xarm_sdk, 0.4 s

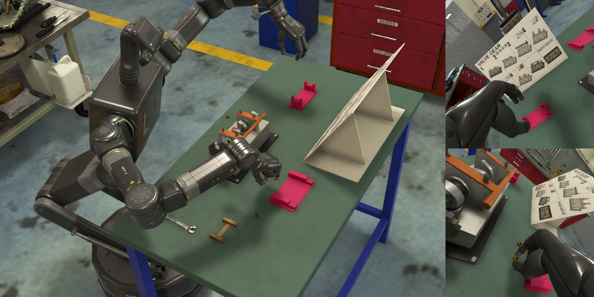R 550 -173 884, -1 0 -100, 52 85 0, 0, tips 15 36 124, 16 58 126, 7 43 64, -10 41 57, -21 40 52. L 568 283 1062, 0 0 -100, -93 37 0, 46, tips 14 -16 125, 24 -76 125, 6 -77 125, -10 -40 66, -21 -39 59. Camera 797 -1372 2119, -22 71 -67, 97 23 -7
right.set_servo_cartesian([549.8, -173.2, 884.2, -179.8, -0.3, 148.7])
right.set_gripper_position(0)
right.move_thumb(15.2, 35.5, 124.1)
right.move_index(16.5, 57.5, 125.9)
right.move_middle(6.8, 43.5, 64.5)
right.move_ring(-10.2, 41.3, 57.0)
right.move_little(-21.5, 40.4, 52.2)
left.set_servo_cartesian([567.9, 282.8, 1062.4, 180.0, 0.0, -111.8])
left.set_gripper_position(404)
left.move_thumb(14.5, -16.1, 124.8)
left.move_index(23.9, -76.4, 125.1)
left.move_middle(6.0, -77.1, 124.9)
left.move_ring(-10.1, -39.9, 66.3)
left.move_little(-21.0, -39.1, 59.3)

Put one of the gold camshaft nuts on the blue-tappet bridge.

right.set_servo_cartesian([521.3, -146.7, 946.3, -179.9, -0.2, 165.1])
right.move_thumb(16.3, 46.9, 120.4)
right.move_index(17.7, 45.9, 121.4)
right.move_middle(6.8, 44.5, 62.8)
right.move_ring(-10.5, 41.6, 56.5)
right.move_little(-21.4, 41.3, 51.4)
left.set_servo_cartesian([567.4, 283.2, 1062.5, 180.0, 0.0, -111.8])
left.set_gripper_position(409)
left.move_thumb(14.6, -15.8, 124.0)
left.move_index(24.0, -76.5, 125.1)
left.move_middle(5.9, -77.2, 124.9)
left.move_ring(-10.2, -40.1, 65.6)
left.move_little(-20.6, -39.1, 59.5)
